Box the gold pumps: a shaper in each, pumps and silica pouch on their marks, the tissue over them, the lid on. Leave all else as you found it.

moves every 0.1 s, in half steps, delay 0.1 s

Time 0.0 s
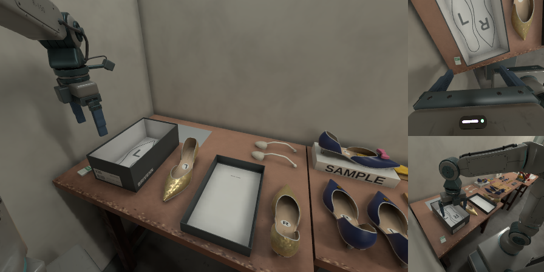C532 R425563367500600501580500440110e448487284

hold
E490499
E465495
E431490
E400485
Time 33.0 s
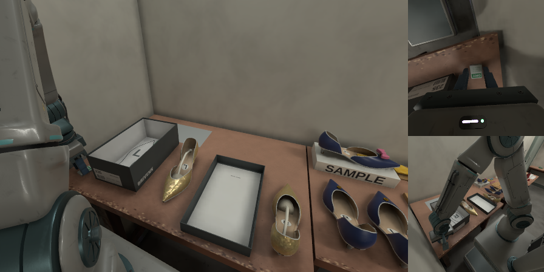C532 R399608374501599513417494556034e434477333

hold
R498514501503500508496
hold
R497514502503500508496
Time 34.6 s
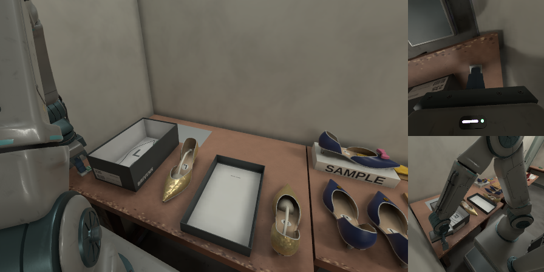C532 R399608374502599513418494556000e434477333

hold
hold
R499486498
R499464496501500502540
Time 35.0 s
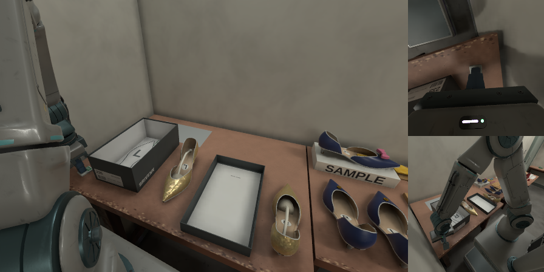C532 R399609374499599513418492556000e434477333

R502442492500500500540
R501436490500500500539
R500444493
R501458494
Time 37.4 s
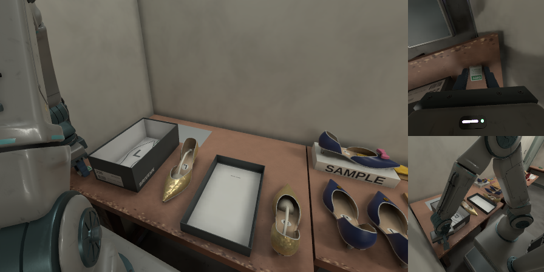C532 R398610374499599514418492556033e434478334

R502500499500500500496
hold
R500500500500500500496
hold
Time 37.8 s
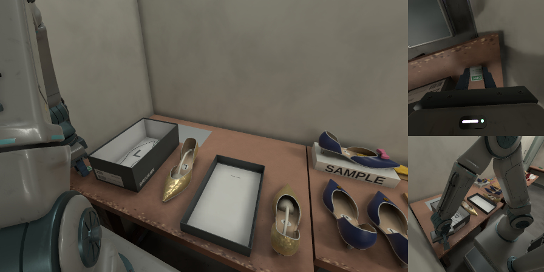C532 R399610374499599514418492556029e434478334

hold
R500500500500500500496
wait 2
R501472497500500500496
R501442494
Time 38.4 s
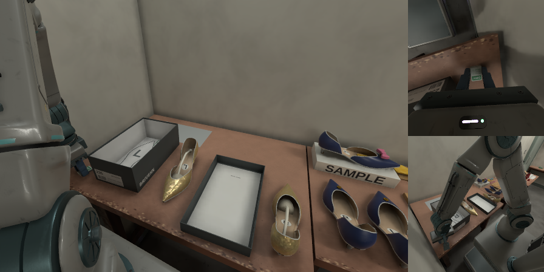C532 R398609374499599513418492556027e435477333

R501412494
R503398501
R508392509498498501500e539460433
R523400516
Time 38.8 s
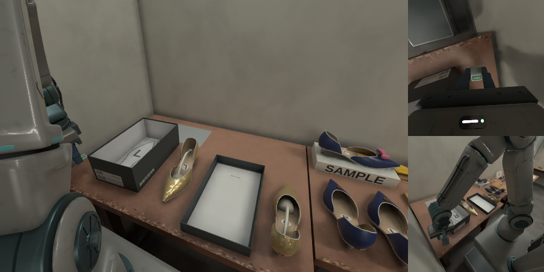C532 R399593374499599514418491556027e442470324

R547424534500494500500
R569454550500492500500
R585484561500490500500
R588500564500490500500
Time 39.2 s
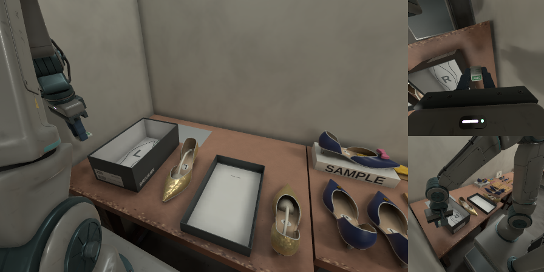C532 R410576382498599513415491552027e451466316

R590508565500488500500
R590510565500488500500
R591510564500490500500
R590508562500490500500
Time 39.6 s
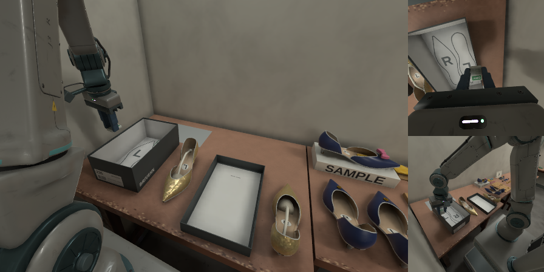C532 R429577396497599513411492545027e460469323

R590508562503490501500
R586508563503490501500
R569506550500492500500
R549504534500494500500
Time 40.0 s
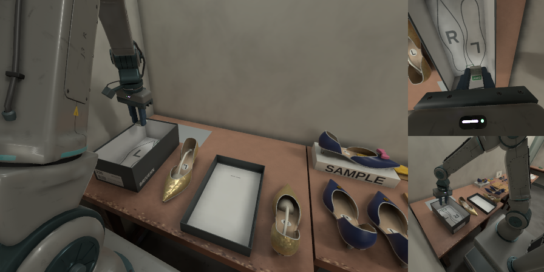C532 R448579409496599513408491538027e469474330

R527502518502496499500
R511502509
R502500503
hold
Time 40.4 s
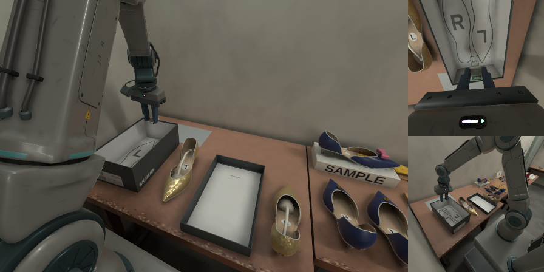C532 R453580412496599513407491536027e471475332

hold
hold
R505522511500498500490
R509548518500496500500
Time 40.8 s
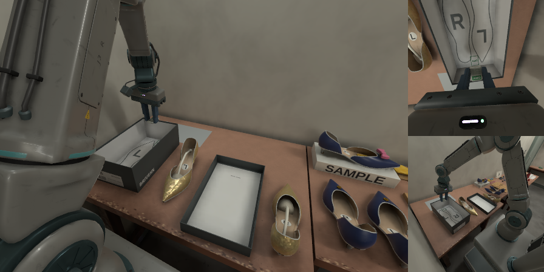C532 R453580412496599513407491536027e471476333

R509572518
R507582510
R502584506e498536544
R503580505e496536541
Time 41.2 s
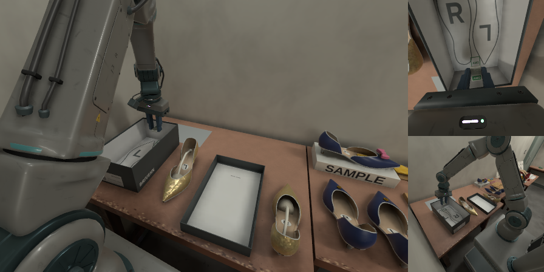C532 R455595416495599513407491534025e473484342

R501562504e498530533
R502544503e500524524
R502526503
R501514502500500500517
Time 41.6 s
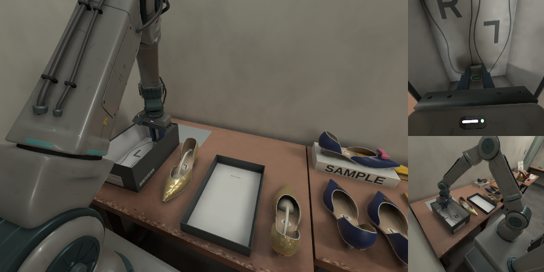C532 R455608417496599513407491535025e473489348

R500504500
hold
hold
hold
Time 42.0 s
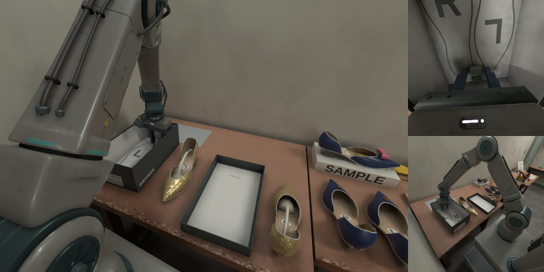C532 R455609417496599513407491535042e473489348

hold
R501474497
R503444493
R503414493
R504400495500502500500
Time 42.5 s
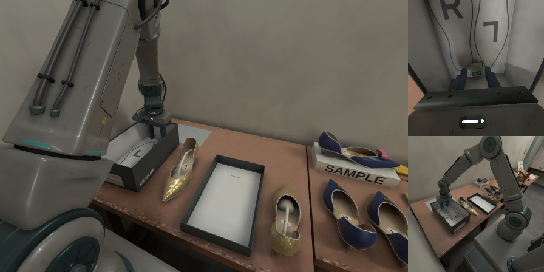C532 R456601416496599513407491535042e473486345

R511400488500510500500
R522410476498520501500
R540442456497538502500
R554474440497554502500
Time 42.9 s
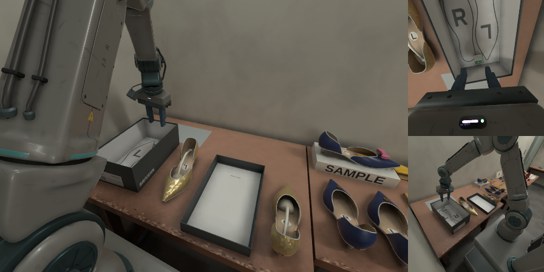C532 R460580411497599513413491549042e472475330

R561496430496562501500
R563502429497564499530
R564506430497564499500
R563506429496564501500
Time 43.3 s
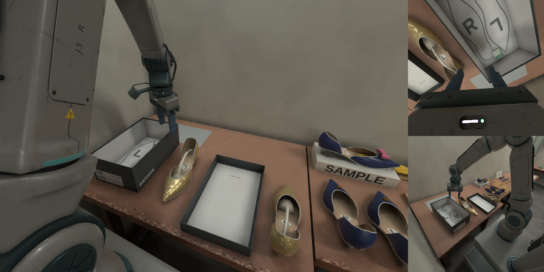C532 R472580398501599512440491579071e470470321

R563504429497562502500
R563504429497562502500
R561504430496562501500
R561504430497562499500
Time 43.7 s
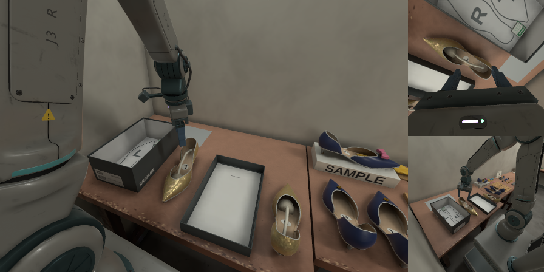C532 R487581381505600508487493599072e469465311

R561504430498562501500
R561504430498564501500
R561506430497564502500
R561504430497562502500
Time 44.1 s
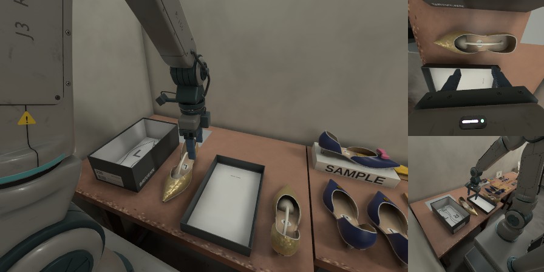C532 R500582366506600504534494594072e469464305

R560504428498562501500
R561504430498562501500
R560504431499562503500
R561504430499562503500
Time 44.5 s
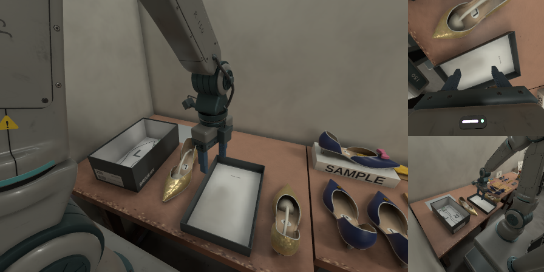C532 R513583351505600501572496569072e471463302

R561504430501562502500
R560504431501562502500
R560504431499562503500
R560506431499562503500
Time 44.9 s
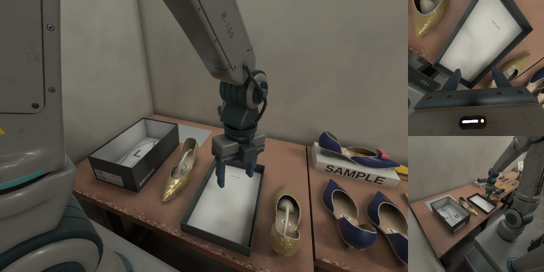C532 R526584336503600500596497529072e474463299

R560506431501564502500
R560504431501564502500
R560504431499562503500
R559504434499560503500
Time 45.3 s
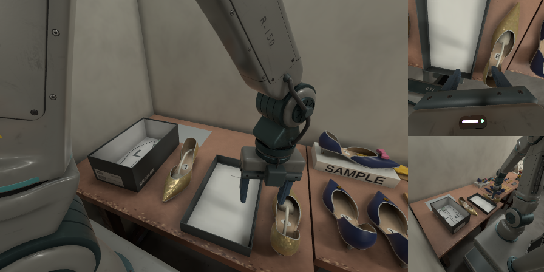C532 R539585321501600500599499483072e480465299

R550504445500550500500e526508509
R535502459500538500500
R519502478500522500500
R509500489
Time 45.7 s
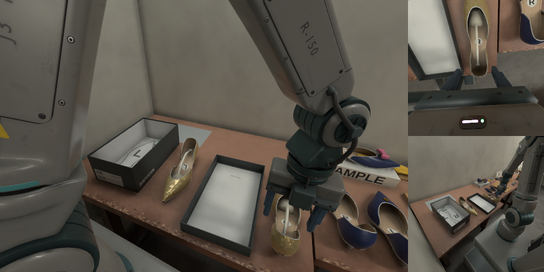C532 R547586312500600500590500456072e484466300

R505500497500502500500
hold
R500500500
hold
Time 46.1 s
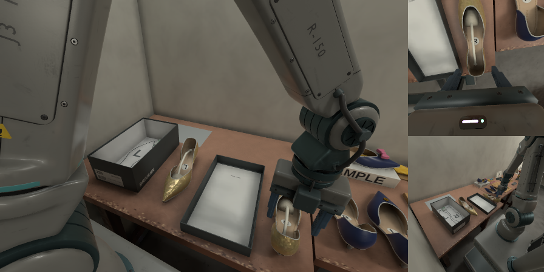C532 R548586311500600500589500454072e485466300

hold
hold
R501526502
R499552503
R499566503
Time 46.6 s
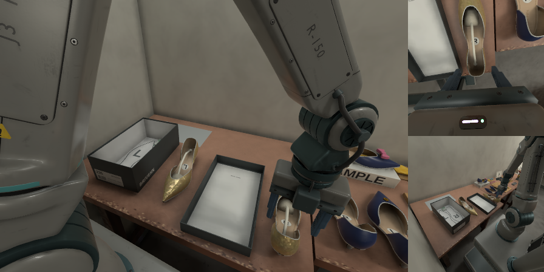C532 R547589312500600500589500455072e489468302

R500566500
R499560498
R499550498
R500532500499498498500
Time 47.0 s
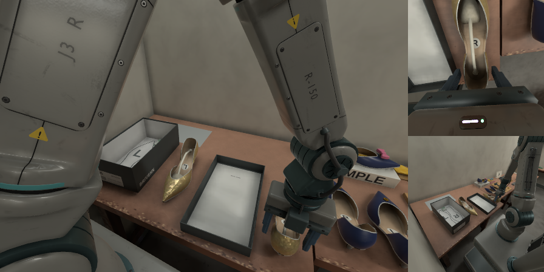C532 R547601312499600500589501454072e496472305

R500516500
hold
hold
R500500500500500500460
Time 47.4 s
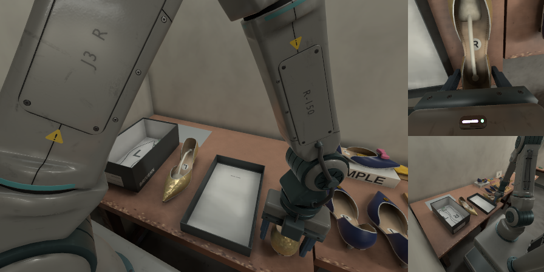C532 R547606312500600500589500455072e499474307

R500500500500500500460
R500500500500500500460
R500500500500500500490
R500500500500500500490
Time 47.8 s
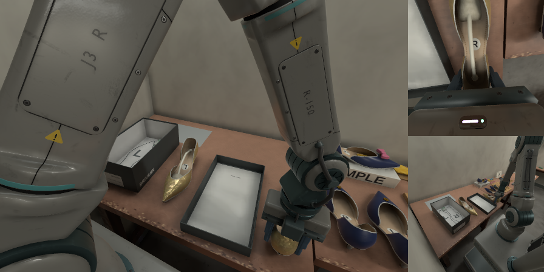C532 R547606312500600500589500455052e499474307

R500500500500500500490
R500500500500500500490
R500500500500500500490
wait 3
R501472502
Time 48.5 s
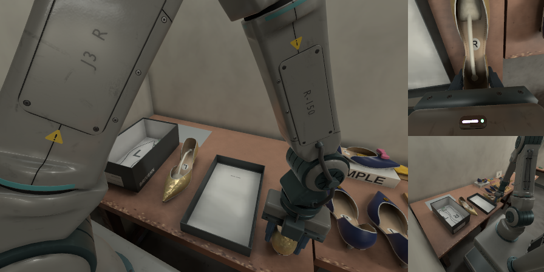C532 R547606312500600500589500455050e499474307

R501442502
R498412504502498499500
R493400507502494499500
R480412523500478500500
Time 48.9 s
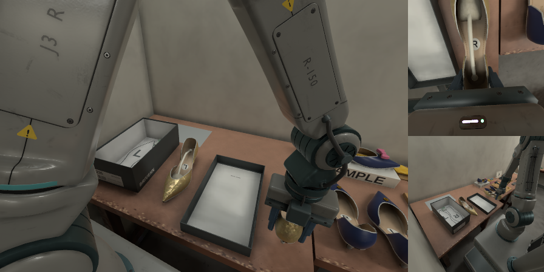C532 R547593312500600500590500456050e491469304

R463436542500460500500
R454464553501450502500
R449482556503448501500
R449490556503446501500
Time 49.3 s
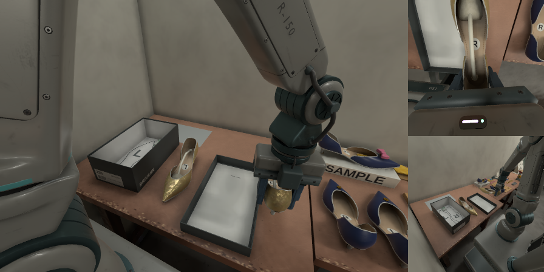C532 R538580322500600500599500489050e477463298

R450490558502446499500
R449492556500446500500
R447492557501446502500
R449490556501446502500
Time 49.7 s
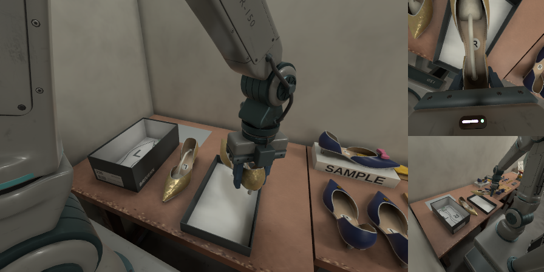C532 R526579335500600499596500530050e472462297

R449490556503446501500
R450490558503446501500
R450490558501446502500
R450490558501446502500
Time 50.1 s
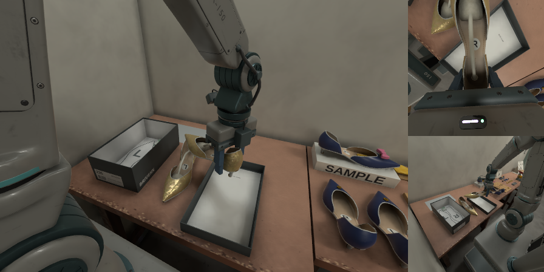C532 R517577345500600500579500561050e470462298

R449492556501446502500
R447492555501446502500
R447490557501446502500
R450490558503446501500
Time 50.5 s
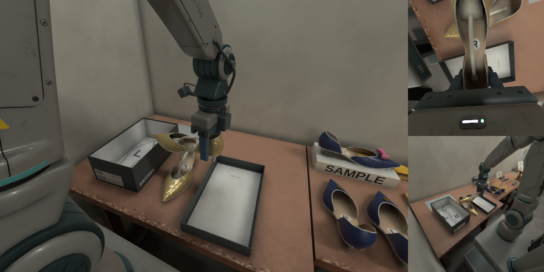C532 R504575359500600499544501590050e468462301

R450490558503446501500
R449490556501446502500
R449490556501446502500
R449492556501446502500
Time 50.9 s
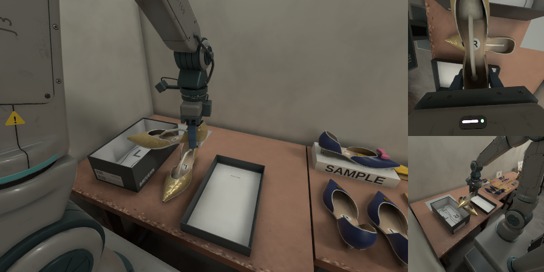C532 R493573371500600500505500600050e467463305

R449490556501446502500
R449490556501446502500
R450490558501446502500
R449492556500446500500
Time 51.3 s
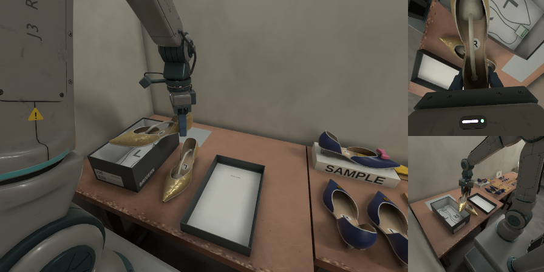C532 R484571382500600500470500595050e467464309

R447492557500446500500
R447490557499446503500
R450490558499446503500
R450492558501446502500
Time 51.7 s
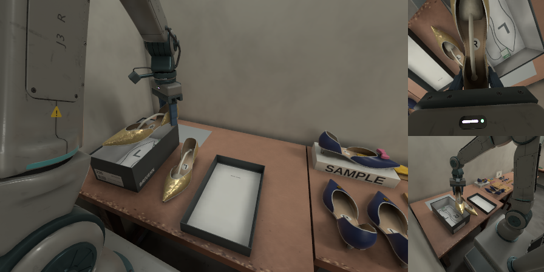C532 R471569395500600500431501573050e468468319

R449494556501446502500
R449502553501448502500
R454512550500452500500
R469528533498468501500e496524541
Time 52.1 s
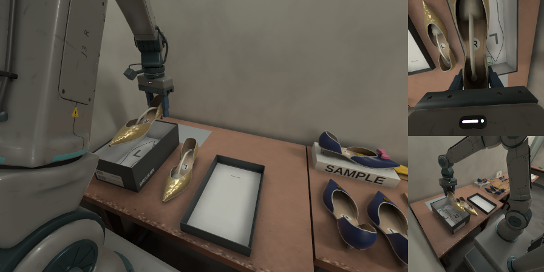C532 R461570407501600500409501541050e469473328

R484538516499486503500
R496530505501496502500
R500514500
hold
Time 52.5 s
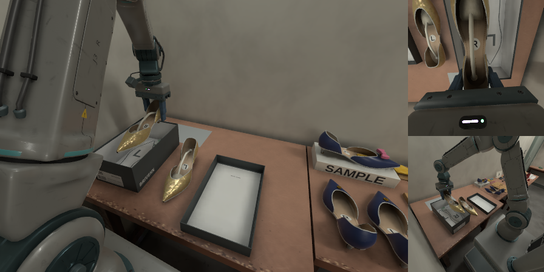C532 R459576409500600501406500535050e469475332

hold
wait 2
R504518499
R506538498
R506556498
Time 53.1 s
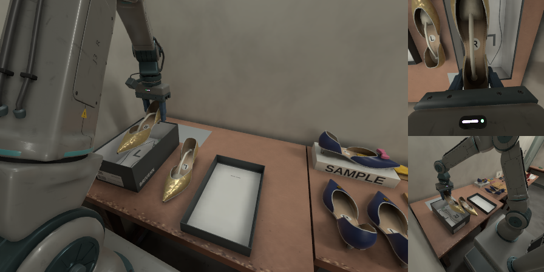C532 R459577409500600501406500535050e469476333

R503564498
R503568498
R503566498
R501558497
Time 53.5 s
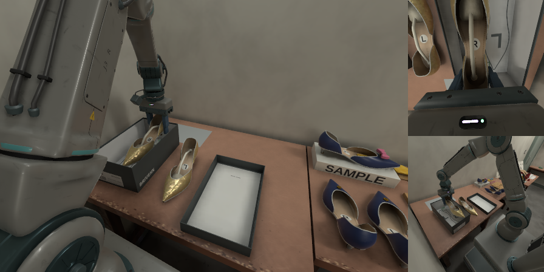C532 R460593409500600501406500535050e471482340

R501550497
R501540497
R500530500498500501500
R500520500
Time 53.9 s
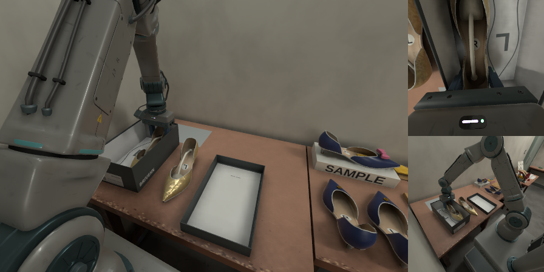C532 R460603409500600500406500535050e472486345

R500512500500500500512
hold
hold
hold
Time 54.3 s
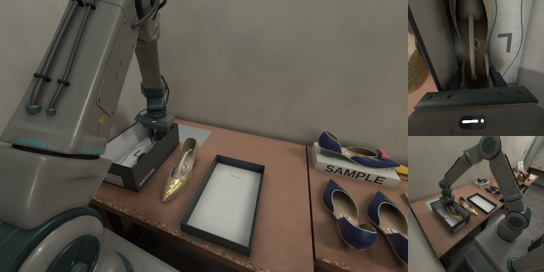C532 R460605409500600500406500535062e472486346

hold
R500474500
R500444500
R502416499
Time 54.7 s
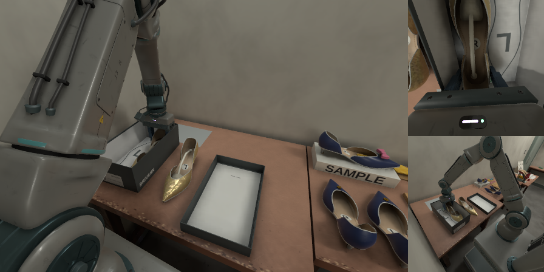C532 R460602409500600500406500535062e472486345

R500400500
R500394500
R502398499498504501500
R508422497497520499500e485474467
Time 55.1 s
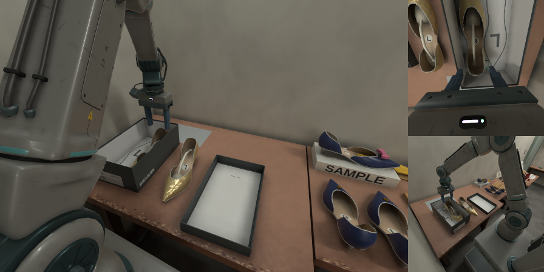C532 R460578409500600500407500536062e471476333

R513452494499538498500e482482476
R515482490500550500500
R521502488500558500510
R524510489500562500500
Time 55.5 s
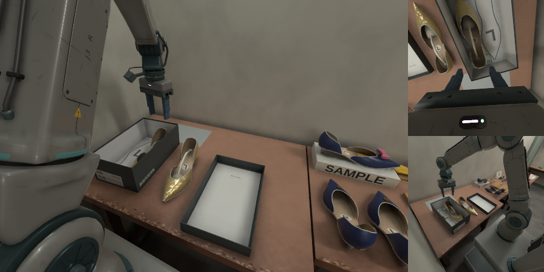C532 R464572407500600500424500565072e468473329

R521510488499562498500
R520510487499562498500
R520510487500562500500
R521510488500562500500
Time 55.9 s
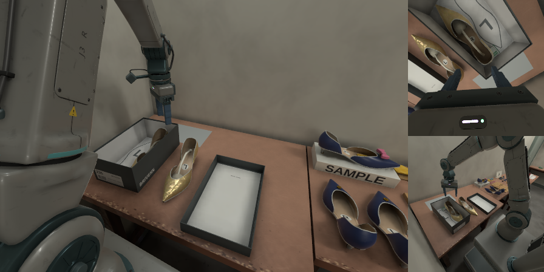C532 R468575404500600500456500590072e467473328

R521510488500562500500
R521510488499562498500
R521510488500562500500
R521510488500562500500
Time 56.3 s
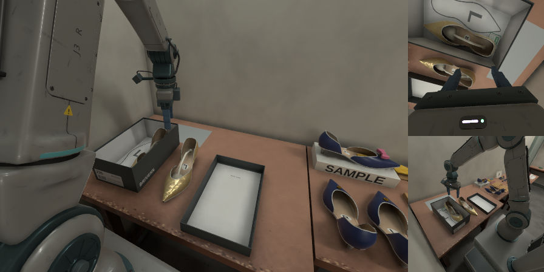C532 R473577402500600500506500600072e466472327

R522510486499562498500
R520510487499562498500
R521510488500562500500
R521510488500562500500
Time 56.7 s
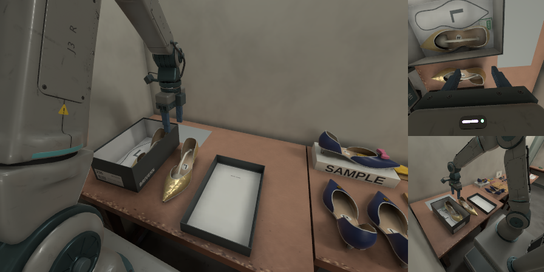C532 R476579399500600500545500589072e465472327

R521510488500562500500
R521510488499562498500
R521510488499562498500
R520510487500562500500
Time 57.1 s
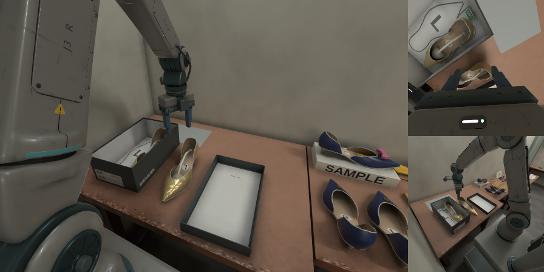C532 R481581397500600500580500560072e464472327

R520510487500562500500
R523510487500562500500e487500506
R521510488500562500500e487502506
R521510488499562498500
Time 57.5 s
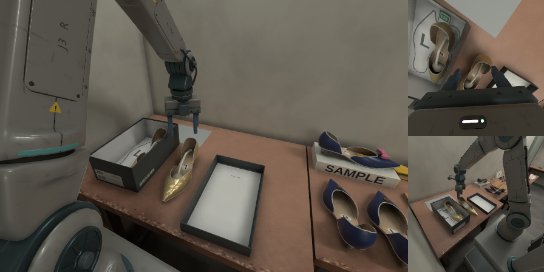C532 R486584394499600500599500513072e462472328

R520510487499560498500
R515508490500550500500
R512506492500538500500
R509502496500522500500
